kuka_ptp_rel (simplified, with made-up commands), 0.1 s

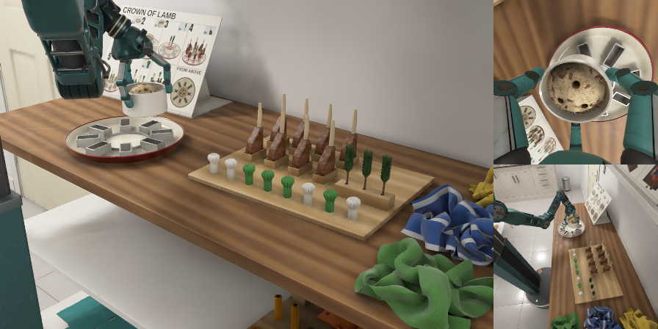R joints -49 38 83 -55 -111 -113, 473 289 998, 12 -11 -99, -72 67 -17, 105, tips 0 -62 152, 52 30 152, -53 30 152. Torso joints 723. Base. Camera -402 -833 1415, 68 61 -40, 66 -75 -1

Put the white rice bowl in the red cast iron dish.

PTP_REL {A1 -1.52, A2 0.14, A3 -3.29, A4 0.60, A5 0.77, A6 3.58}
GRIP(89.8)
